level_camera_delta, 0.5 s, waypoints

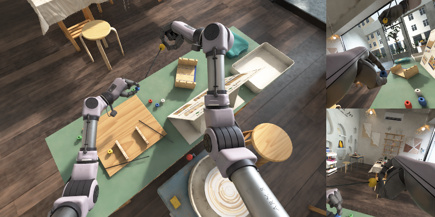R 1 454 502, -67 74 7, -44 -47 76, 0, tips 15 40 108, 21 52 109, 5 44 67, -12 42 59, -27 39 54. L -134 657 424, 64 66 40, -28 68 -68, 9, tips 14 -28 124, 21 -59 126, 5 -45 62, -12 -43 56, -28 -40 51. Base. Head 0 65. Camera 806, 0 90 43, 100 0 0

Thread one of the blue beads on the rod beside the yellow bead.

R500500500t502503499i500497498m500500500r500500499l500500500 L532425467538499482491t502488497i499512496m500500500r500500500l500500500 B500500500
